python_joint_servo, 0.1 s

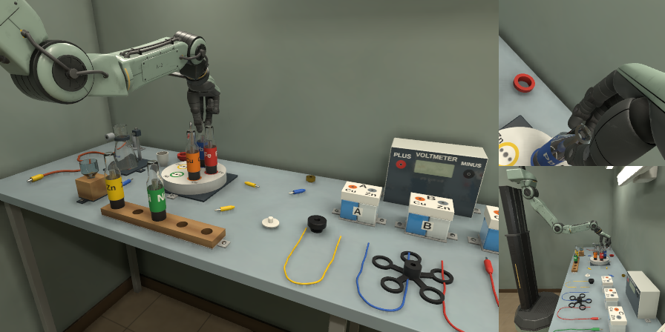R joints -1 31 70 15 -66 -22, 774 80 175, 2 2 -100, 93 37 2, 18, tips 20 34 149, 32 72 150, 8 71 150, -13 52 68. Torso joints 787. Base. Camera 20 -583 427, 78 51 -37, 54 -84 -1
arm.servo_j([-0.020, 0.540, 1.224, 0.253, -1.144, -0.390])
arm.gripper.move(0.018)
arm.move_thumb(0.020, 0.034, 0.149)
arm.move_index(0.032, 0.072, 0.150)
arm.move_middle(0.008, 0.071, 0.150)
arm.move_ring(-0.013, 0.052, 0.068)
torso.move(0.787)
base.move(0.000, 0.000, 0.000)

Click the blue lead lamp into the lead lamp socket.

arm.servo_j([-0.020, 0.540, 1.223, 0.254, -1.143, -0.391])
arm.gripper.move(0.022)
arm.move_thumb(0.020, 0.031, 0.149)
arm.move_index(0.032, 0.075, 0.150)
arm.move_middle(0.008, 0.075, 0.150)
